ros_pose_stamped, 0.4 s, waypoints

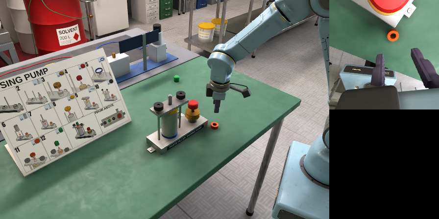R 458 22 106, -1 0 -100, 40 -92 0, 44. Base. Camera 241 816 693, 38 -71 -59, -88 -48 0
pose: {position: {x: 0.4579, y: 0.0223, z: 0.1058}, orientation: {x: -0.979, y: -0.205, z: 0.004, w: 0.001}}
gripper: {position: 0.0442}
base: {forward: 0.0000, left: 0.0000, turn_left: 0.000}

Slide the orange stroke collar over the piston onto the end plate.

pose: {position: {x: 0.4537, y: 0.0172, z: 0.0341}, orientation: {x: -0.974, y: -0.227, z: 0.003, w: 0.001}}
gripper: {position: 0.0448}
base: {forward: 0.0000, left: -0.0001, turn_left: 0.000}
